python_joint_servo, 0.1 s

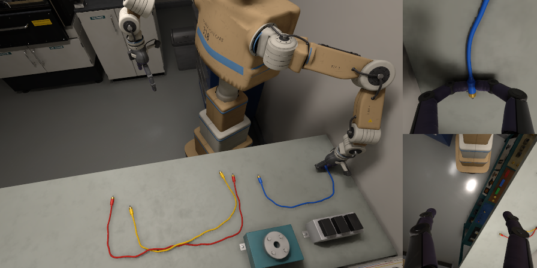R joints 121 -13 -109 59 -84 39 70, 408 -28 330, 0 0 -100, 0 100 0, 126, tips 0 -74 146, 0 74 147. L joints 90 134 -146 84 -37 6 -157, -134 605 -5, -2 -5 -100, 94 -33 0, 9, tips 0 16 126, 0 -10 126. Torso joints 652. Base. Camera 561 694 941, -27 -49 -83, -86 52 -3
right.servo_j([2.111, -0.233, -1.903, 1.036, -1.467, 0.680, 1.213])
right.gripper.move(0.126)
right.move_thumb(0.000, -0.074, 0.146)
right.move_index(0.000, 0.074, 0.147)
left.servo_j([1.579, 2.340, -2.542, 1.460, -0.652, 0.108, -2.744])
left.gripper.move(0.009)
left.move_thumb(0.000, 0.016, 0.126)
left.move_index(0.000, -0.010, 0.126)
torso.move(0.652)
base.move(0.000, 0.000, 0.000)

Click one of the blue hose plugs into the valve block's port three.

right.servo_j([2.111, -0.228, -1.902, 1.038, -1.466, 0.679, 1.213])
left.servo_j([1.568, 2.342, -2.533, 1.474, -0.653, 0.102, -2.737])
left.gripper.move(0.000)
left.move_thumb(0.000, 0.004, 0.122)
left.move_index(0.000, 0.005, 0.119)
